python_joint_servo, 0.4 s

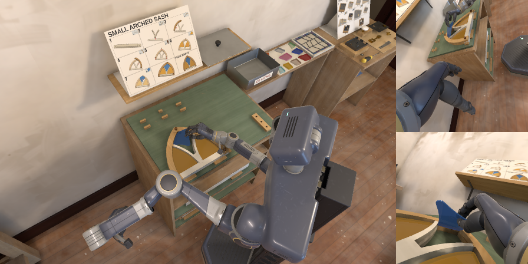R joints -6 -9 22 94 112 -31 -97, 529 -215 95, 80 31 -51, 54 -2 84, 0, tips 14 40 123, 23 52 125, 5 55 125, -10 43 56, -22 42 51. L joints 2 92 106 57 -79 -107 -141, 520 341 140, -1 0 -100, -9 100 0, 96, tips 15 12 123, 21 -106 124, 4 -106 125, -13 -107 122, -28 -104 102. Torso joints 598. Base. Camera 145 538 1314, 23 -53 -81, -89 -45 4
right.servo_j([-0.102, -0.158, 0.382, 1.643, 1.958, -0.547, -1.701])
right.gripper.move(0.000)
right.move_thumb(0.014, 0.040, 0.123)
right.move_index(0.023, 0.052, 0.125)
right.move_middle(0.005, 0.055, 0.125)
right.move_ring(-0.010, 0.043, 0.056)
right.move_little(-0.022, 0.042, 0.051)
left.servo_j([0.028, 1.613, 1.859, 0.990, -1.372, -1.863, -2.456])
left.gripper.move(0.096)
left.move_thumb(0.015, 0.012, 0.123)
left.move_index(0.021, -0.106, 0.124)
left.move_middle(0.004, -0.106, 0.125)
left.move_ring(-0.013, -0.107, 0.122)
left.move_little(-0.028, -0.104, 0.102)
torso.move(0.598)
base.move(0.000, 0.000, 0.000)

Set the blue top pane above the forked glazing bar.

right.servo_j([-0.156, -0.163, 0.423, 1.732, 1.592, -0.511, -1.486])
right.gripper.move(0.002)
right.move_thumb(0.014, 0.038, 0.123)
right.move_index(0.023, 0.054, 0.125)
right.move_middle(0.005, 0.057, 0.125)
right.move_ring(-0.011, 0.043, 0.056)
right.move_little(-0.021, 0.041, 0.052)
left.servo_j([0.029, 1.613, 1.859, 0.989, -1.372, -1.863, -2.455])
